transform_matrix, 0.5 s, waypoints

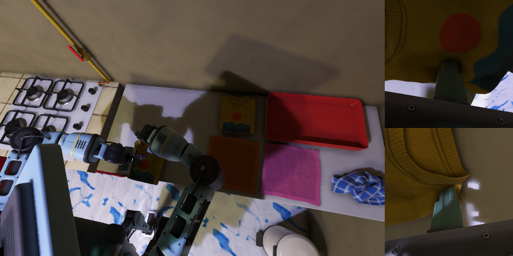R 509 -96 27, 0 0 -100, 100 0 0, 0. L 409 14 28, 0 0 -100, -100 0 0, 0. Base. Camera 323 -386 898, 33 16 -93, 16 -98 -11
right matrix: -0.001 1.000 0.000 0.509 1.000 0.001 0.001 -0.096 0.001 0.000 -1.000 0.027; gripper: 0.000
left matrix: 0.000 -1.000 -0.001 0.409 -1.000 0.000 0.001 0.014 -0.001 0.001 -1.000 0.028; gripper: 0.000
base: 0.000 0.000 0.000

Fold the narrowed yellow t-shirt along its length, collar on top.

right matrix: -0.001 1.000 0.000 0.509 1.000 0.001 0.001 -0.097 0.001 0.000 -1.000 0.017
left matrix: 0.000 -1.000 -0.001 0.409 -1.000 0.000 0.002 0.015 -0.002 0.001 -1.000 0.020
